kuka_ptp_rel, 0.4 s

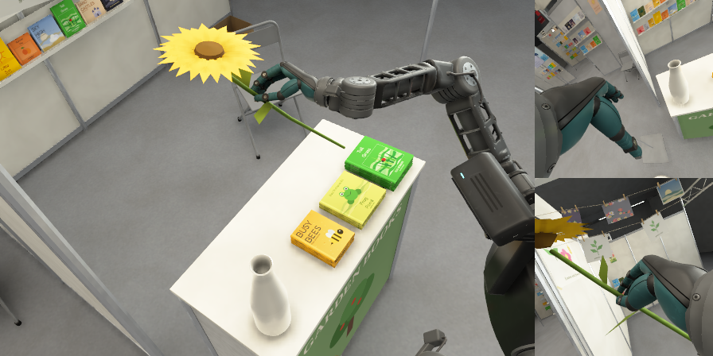R joints 150 40 -116 88 -124 65 -53, 655 -255 1803, 90 25 -36, 38 -84 38, 4, tips 16 37 124, 22 57 125, 4 56 125, -12 55 122. L joints -4 125 42 99 123 -77 20, 451 305 1641, 2 -4 -100, -97 22 -3, 96, tips 15 12 123, 21 -106 124, 4 -106 125, -13 -107 122. Torso joints 596. Base. Camera 483 511 2452, 15 -62 -77, -99 -11 -10

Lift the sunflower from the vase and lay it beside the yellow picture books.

R: PTP_REL {A1 -2.41, A2 6.11, A3 -4.34, A4 6.19, A5 -2.33, A6 -3.10, A7 -11.39}
R: GRIP(0.0)
R: SET_index({index_x 0.2, index_y -1.6, index_z -0.6})
